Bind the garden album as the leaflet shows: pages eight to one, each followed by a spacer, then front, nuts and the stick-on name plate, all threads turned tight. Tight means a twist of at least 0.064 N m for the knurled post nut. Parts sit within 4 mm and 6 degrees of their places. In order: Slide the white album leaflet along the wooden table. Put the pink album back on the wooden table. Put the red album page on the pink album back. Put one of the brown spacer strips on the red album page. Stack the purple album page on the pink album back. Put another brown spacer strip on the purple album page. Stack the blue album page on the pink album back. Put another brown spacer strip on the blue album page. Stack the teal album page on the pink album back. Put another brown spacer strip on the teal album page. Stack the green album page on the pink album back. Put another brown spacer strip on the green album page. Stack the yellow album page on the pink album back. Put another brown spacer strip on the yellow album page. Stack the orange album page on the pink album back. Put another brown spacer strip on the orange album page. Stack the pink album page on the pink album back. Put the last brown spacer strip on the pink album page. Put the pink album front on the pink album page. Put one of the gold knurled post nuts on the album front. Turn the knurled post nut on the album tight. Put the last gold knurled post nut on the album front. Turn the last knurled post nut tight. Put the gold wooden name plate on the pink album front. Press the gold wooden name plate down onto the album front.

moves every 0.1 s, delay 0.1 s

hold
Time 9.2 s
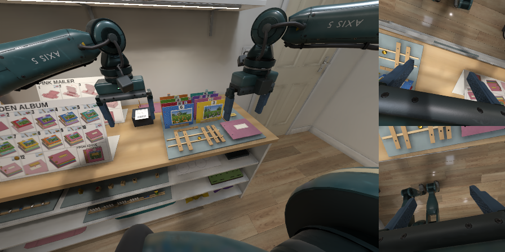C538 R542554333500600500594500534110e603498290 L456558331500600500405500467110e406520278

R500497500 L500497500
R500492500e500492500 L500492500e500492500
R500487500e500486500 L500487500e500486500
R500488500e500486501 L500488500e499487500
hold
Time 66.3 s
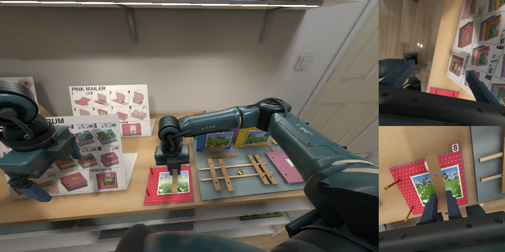C538 R481610318500600500600500506019e553550328 L414576296483599500494499600108e378506236

R476498496
R489499499 L500501500
R497500500
R500500500
hold
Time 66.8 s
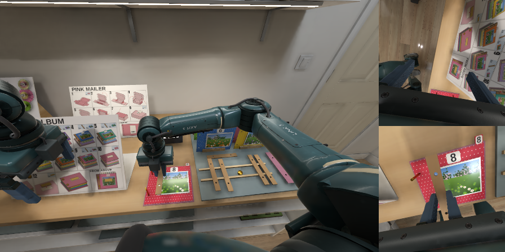C538 R472609317500600500600500506019e546550328 L412576295483598500494499600108e378506236

hold
hold
R501500500
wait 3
R487500499
R475500497501500500500
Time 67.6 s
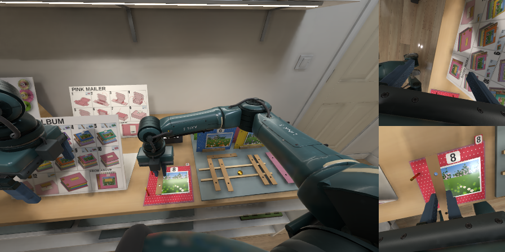C538 R472609317500600500600500506019e545550328 L412576295483598500494499600108e378506236

R469500496
R472499497501499500500
R483499498
hold
hold
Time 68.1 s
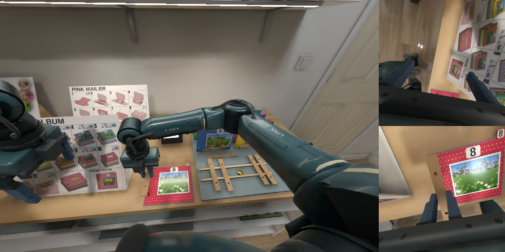C538 R460609316500600501600500507019e534550326 L412576295483598500494499600108e378506236

hold
R500501500
R500502500
R500503500
R500503500
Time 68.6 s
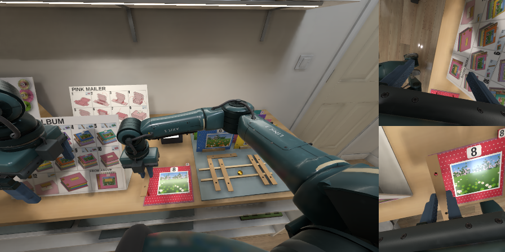C538 R460609316500600501600500507019e534550326 L412576295483598500494499600108e378506236

R500504500
R500505500
R500506500
R500506500
R500506500501500500500
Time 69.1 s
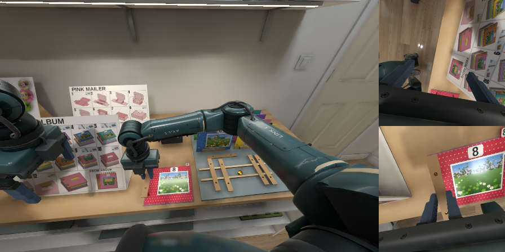C538 R460612316500600501600500507019e534552326 L412576295483598500494499600108e378506236

R500505501
R500506500
R500506500
R500506500
R500506500
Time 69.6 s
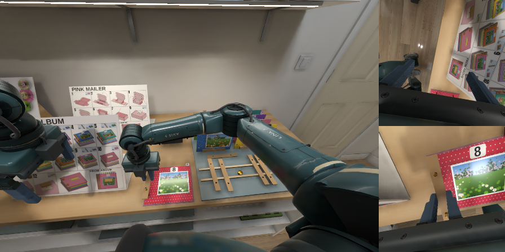C538 R460615316500600502600500507019e534553326 L412576295483598500494499600108e378506236

R500506500
R500506500
R500505500
R500505500
R500506500
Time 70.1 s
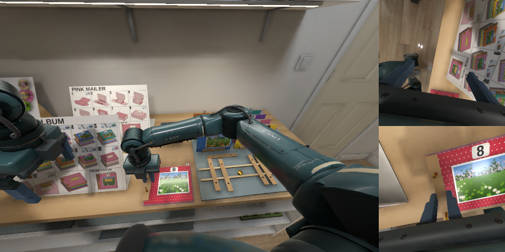C538 R460618316500600502600500507019e534555326 L412576295483598500494499600108e378506236

R500506500
R500506500
R500506500
R500506500
R500506500
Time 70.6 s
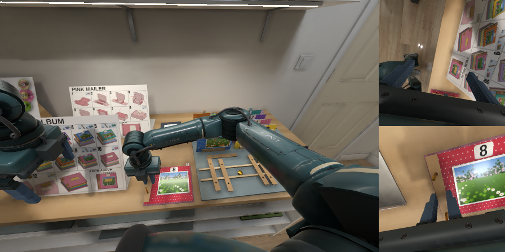C538 R460621316500600501600500507019e533556325 L412576295483598500494499600108e378506236

R500506500
R500506500
R500505500
R500505500
R500504500
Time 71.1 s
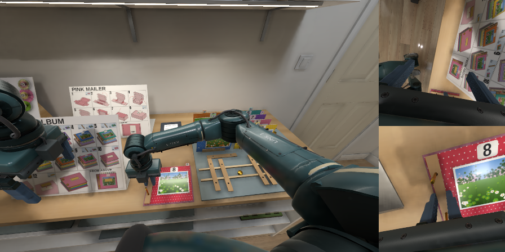C538 R460624316500600502600500507019e533558325 L412576295483598500494499600108e378506236

hold
hold
hold
R500501500500500500510
R500501500500500500507
hold
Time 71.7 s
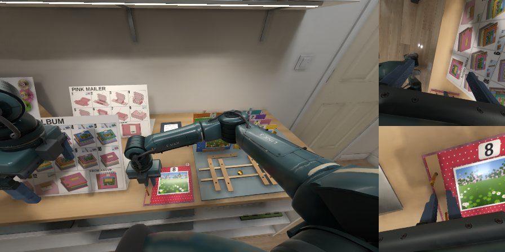C538 R460625316500600501600500507026e533558325 L412576295483598500494499600108e378506236

hold
R500492500
R500480500
R502466502500501500500
R507456504500503500500
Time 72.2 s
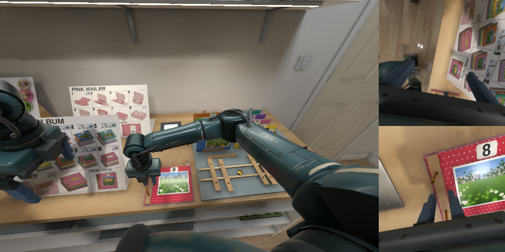C538 R460620316500600501600500507026e534554326 L412576295483598500494499600108e378506236

R517455510500507500500
R530463518500511500500
R539471524499515500500
R542474526499516500500
R542474526500516500500
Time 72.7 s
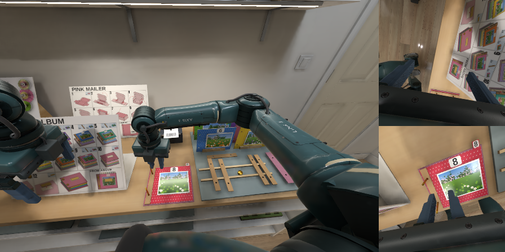C538 R473600324500600501599501489026e551545329 L412576295483599500494499600108e378506236

R542474526500516500500
R543474526500516500500
R543475526499516499500
R543476526499516499500
R543478527500517500500
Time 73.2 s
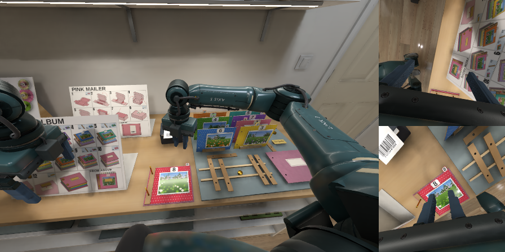C538 R496587337500600501592500461026e572539326 L412576295483599500494499600108e378506236

R544481527500517500500e535490488
R546483528500517499500
R546485528500517499500
R546488529500517500500
R547491529500517500500
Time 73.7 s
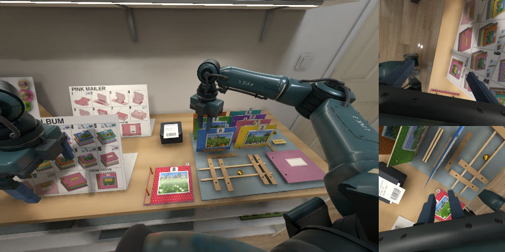C538 R519577352500600501576500435026e588535319 L412576295483599500494499600108e378506236

R547494529500517500500
R548496529500517499500
R548499529500517499500
R547502529500516500500
R547504529500516500500
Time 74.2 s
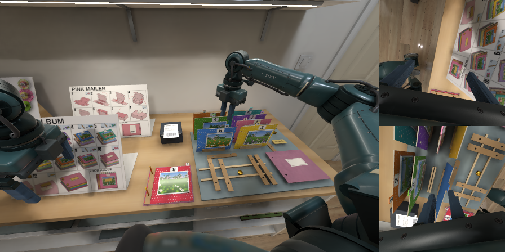C538 R542575365500600500555500416026e595536315 L412576295483599500494499600108e378506236

R548505529500516499500e506498495
R548506528501516499500
R547506528501516500500
R546506528500516500500
R540506525500514500500
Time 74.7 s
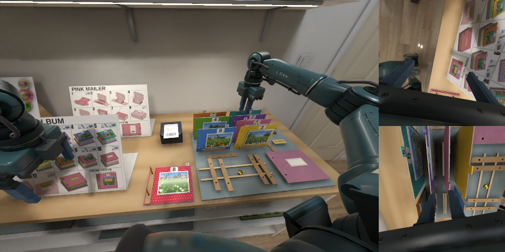C538 R569578382499600500525500403026e597536314 L412576295483598500494499600108e378506236

R531505519501511499500
R520503512501507499500
R508501506
R501500502
hold
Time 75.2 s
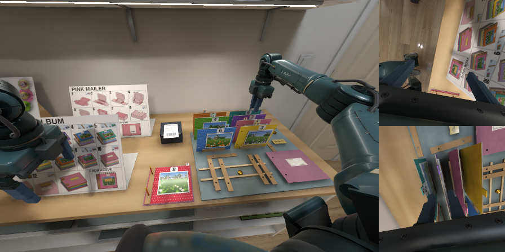C538 R581579389500600500511500401026e594536316 L412576295483598500494499600108e378506236

R500500500500500500500
R500500500
hold
hold
hold
R499500500
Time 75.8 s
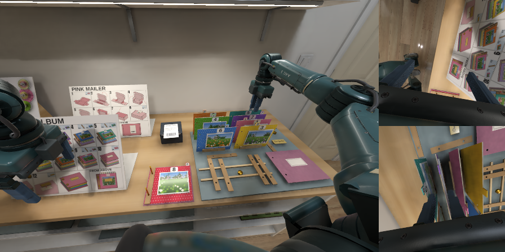C538 R581579389500600500511500401026e594536316 L412576295483598500494499600108e378506236

hold
hold
hold
R500512500
R500525500
R501531500
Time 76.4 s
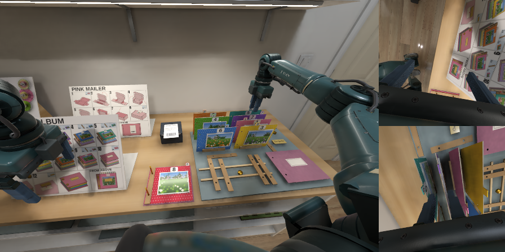C538 R580582389500600500511500401026e595538316 L412576295483599500494499600108e378506236

R501527500
R500516499
hold
hold
hold
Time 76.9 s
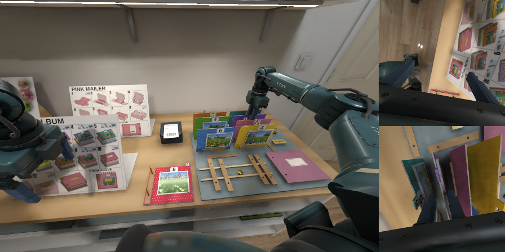C538 R580592389500600500511500401026e595541315 L412576295483598500494499600108e378506236

R500500500500500500474
hold
hold
hold
hold
hold
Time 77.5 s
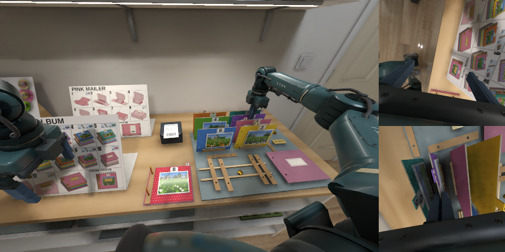C538 R580592389500600500511500401001e595541315 L412576295483598500494499600108e378506236

R500494500
R500483500
R499469500
R499458500
R500451499502500500500
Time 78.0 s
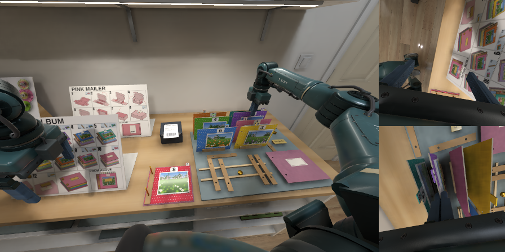C538 R580583389500600500511500401001e594537316 L412576295483598500494499600108e378506236

R500448496504500500500
R501447493505500501500
R501446492506500501500
R496450490505502501500
R487456487503506502500
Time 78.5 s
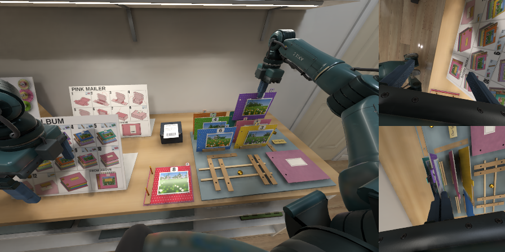C538 R581555386499600509511509401001e597528313 L412576295483598500494499600108e378506236

R474468482499510504500e499486498 L506499506502503498500
R460482478494515505500e496486499 L515497515507509496500
R452493475490519506500e494485500 L527495526512516493500
R449496474489520507500e493485500 L537494535516523490500
R449497474489520507500e493490501 L543492540519526488500
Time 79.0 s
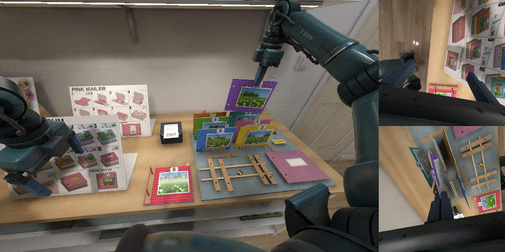C538 R563544375493600502486501401001e595520312 L420574303491599513510487599108e378507238

R449499474489520507500e493496503 L545491541520527487500
R449502475489520507500 L546490541520527487500
R449504475489520507500 L547490541520528487500
R448506475489520507500 L547489540520528487500
R449508475489520507500 L547489539521528486500
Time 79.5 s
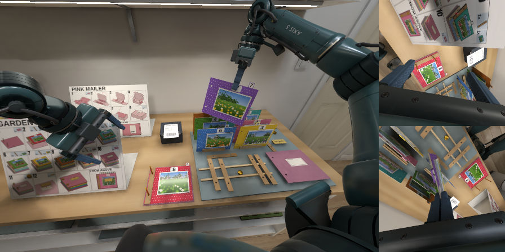C538 R536544361479597488454479414001e591520314 L444570323527587541546450573108e378514247

R449509476489521507500 L546489538520527486500e505525525
R449511476489521508500 L545489536520526487500e508530528
R450513476489520508500 L540490531518523489500
R450514477489520507500 L531492524514518491500
R450514478490520507500 L520494516509512494500
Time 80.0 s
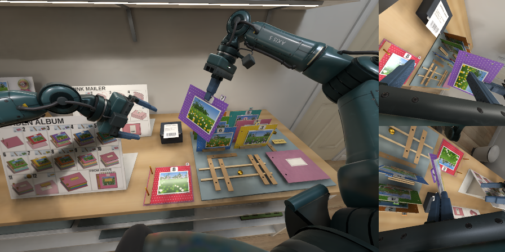C538 R513549350463591481432460438001e589522316 L465565339562564545556423532108e381526258

R452515479490519507500
R459513481491517506500 L502499502502501499500
R467510485493513505500 L500500500
R479506491496509504500
R490503496498504502500
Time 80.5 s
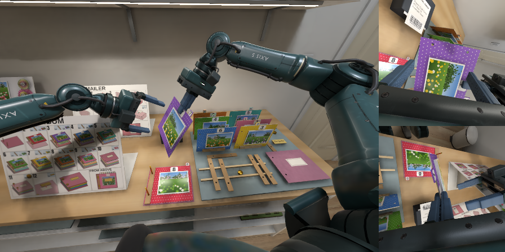C538 R489556339447583480423444471001e585526319 L471563344570556544554418519108e383532262

R498501500
hold
hold
hold
L509506505500501499500
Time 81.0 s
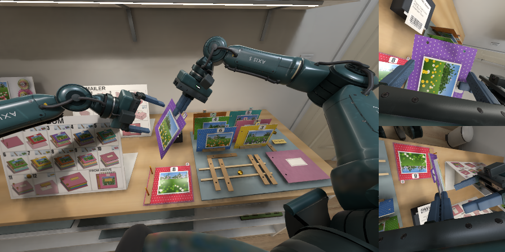C538 R488556339446582481423443473001e585526319 L471563344570556544554418519108e383532262

L517512509500502499500
L519513509
L513510507
L507505503
L502502501
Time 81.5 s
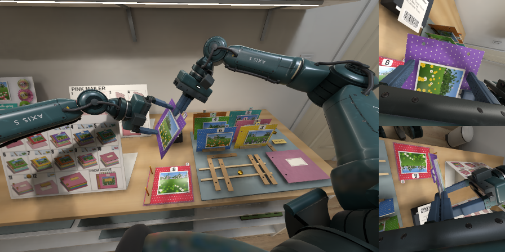C538 R488556339446582481423443473001e585526319 L478568347571556542554418518108e388535268

hold
hold
L501500500500500500460
L501500500500500500460
L500500500500500500460
L500501500500500500460
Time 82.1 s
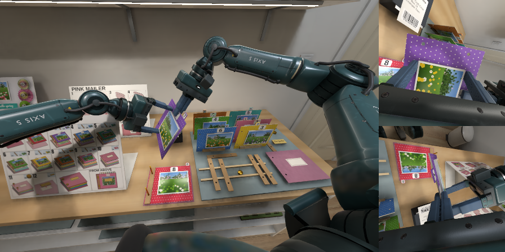C538 R488556339446582481422443473001e585526319 L478568347571556542554418518094e388535268

L500500500500500500490
L500500500500500500490
L500500500500500500490
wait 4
R500500499500500501527
hold
R500500500500500500500
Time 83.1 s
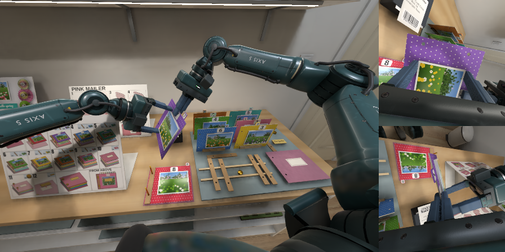C538 R488556338446582481423443473010e585526319 L478568347571556542554418518094e388535268

hold
hold
hold
R504495501
R511484504
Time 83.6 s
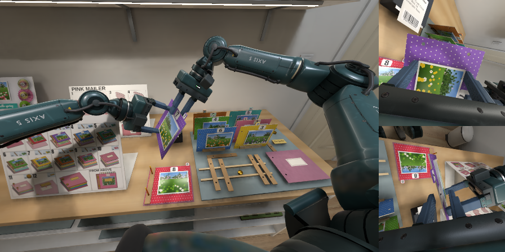C538 R488556339446582481423443473028e585526319 L478568347571556542554418518094e388535268

R520477506501496501500 L501504497497497501500
R526477505503489501500 L501512492493491504500
R527490500506481501500 L502519486488484508500e510455500
R522508495509473502500 L501524481484479510500e522441503
R519523492510468502500 L500528477482476511500e532440505
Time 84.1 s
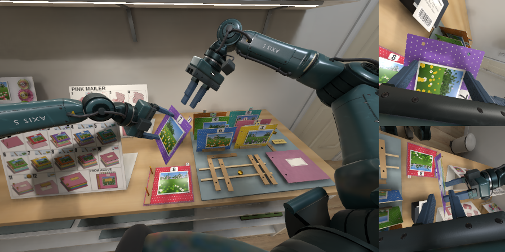C538 R500550340450583475434444450028e590526317 L478575342556569546555427541094e393519268

R518528491510466502500 L499532475481474512500e539451508
R518529491511465502500 L499532474480472513500
R519529491511464503500e503511500 L499532472479471513500
R519529492511464503500e502508500 L500531471479471513500
R519529492511464502500 L500531470480472513500
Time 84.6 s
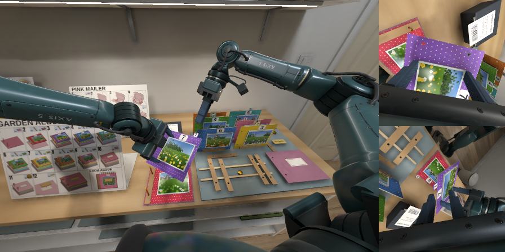C538 R510565335466587464481456412028e591532317 L477592328516592535537462585094e414502274

R519529492511464502500 L500530470480472513500
R520529493511464503500 L500529470480473512500
R519529494511464503500 L501526472482475511500
R519529494511464502500 L502521477486480509500
R519529494511464502500 L502514484490487506500
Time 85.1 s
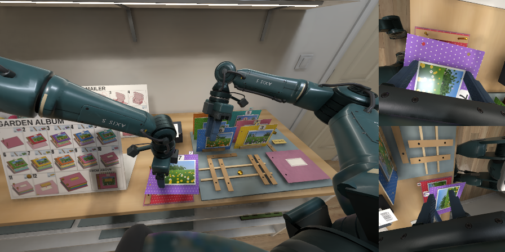C538 R520580331486593467542475413028e594538316 L477606313485599504498496600094e432507282

R519528494511464503500e511507493 L501506492495494502500
R518528495511464503500e512506492
R517528495511464503500e512505492 L500500500500500500500
R518529495511465502500
R518529495511465502500
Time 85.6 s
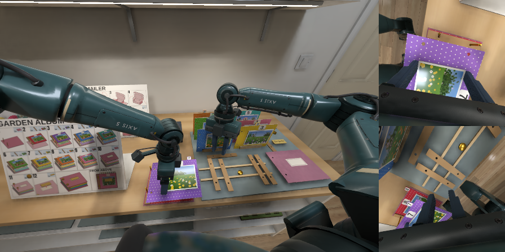C538 R528593329497598480585492448028e599541313 L477608312483599498492500600094e433509283

R517529495511464502500
R516529496511464503500
R514529496509469502500
R510528497506479501500
R505523499503489501500
